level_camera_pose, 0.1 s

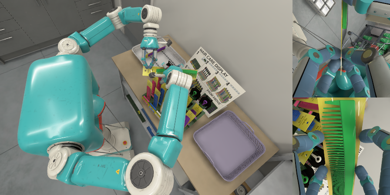R 134 539 414, 6 70 71, 74 -51 44, 63, tips 0 -38 122, 39 0 122, 0 38 122, -38 0 122. L 31 527 442, -2 71 -70, 70 -50 -52, 4, tips 0 9 122, 9 0 123, 0 -9 123, -9 0 123. Base. Camera 981, 3 89 46, 100 -4 0
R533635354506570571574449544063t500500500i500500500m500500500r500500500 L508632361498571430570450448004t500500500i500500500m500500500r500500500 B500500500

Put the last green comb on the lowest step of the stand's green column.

R532636349506570571574449544048t500522493i467500488m500469488r532500488 L508629364498571430570450448010t500504499i504500499m500496499r495500499
